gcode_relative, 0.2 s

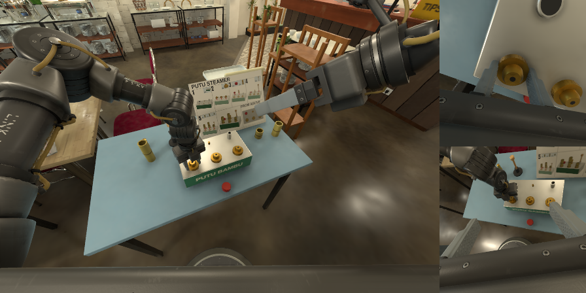R 383 -117 480, 45 58 -68, 68 -71 -16, 110. L 488 109 108, 0 0 -100, 57 -82 0, 44. Base. Camera 127 0 646, 65 0 -76, -1 -100 0

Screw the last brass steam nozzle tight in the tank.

T2 G91 G1 X0.0 Y0.0 Z0.0 A0.0 B0.0 C-23.4 S34.6
